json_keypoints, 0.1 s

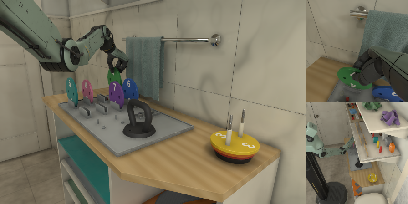R 579 693 180, -5 49 -87, 99 16 3, 4, tips 18 42 148, 30 65 150, 5 65 150, -13 50 69. Base. Camera 225 -427 345, 45 84 -29, 88 -47 1
{"arm": {"points": [585.9, 633.5, 284.2, 567.8, 690.6, 179.6, 591.2, 694.4, 180.3], "thumb": [17.8, 42.4, 148.2], "index": [29.9, 64.9, 149.9], "middle": [4.8, 65.4, 149.7], "ring": [-13.4, 50.4, 68.7]}, "base": [0.0, 0.0, 0.000]}

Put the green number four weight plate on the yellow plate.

{"arm": {"points": [578.9, 611.5, 342.7, 563.9, 669.1, 238.0, 583.7, 671.6, 238.5], "thumb": [24.4, 78.4, 132.0], "index": [26.5, 47.0, 141.9], "middle": [6.2, 47.9, 140.2], "ring": [-13.4, 50.8, 67.9]}}
